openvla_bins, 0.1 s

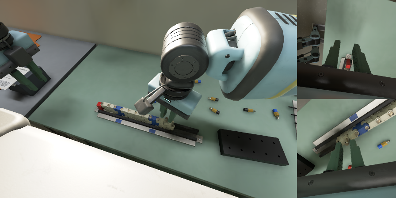R 55 49 376, 0 59 81, -79 -50 36, 16. L -326 -49 376, 0 58 81, 30 -78 55, 26. Base. Head 17 54. Camera 433, 0 -58 -81

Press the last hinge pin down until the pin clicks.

128 128 128 128 128 128 2 128 128 128 128 128 128 61 128 128 128 128 128
